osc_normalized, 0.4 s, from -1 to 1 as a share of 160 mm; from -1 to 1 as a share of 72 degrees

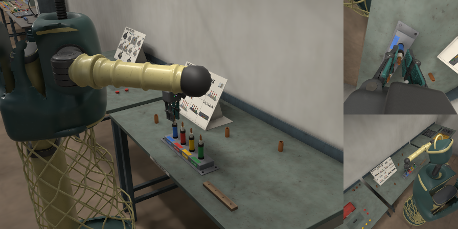R 504 -20 155, 0 0 -100, 87 50 0, 21. Base. Camera 253 -1682 957, 13 89 -43, 98 -17 -5

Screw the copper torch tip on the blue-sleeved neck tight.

[-0.009, -0.004, 0.002, 0.001, 0.000, 0.116, 0.62, 0.000, 0.000, 0.000]
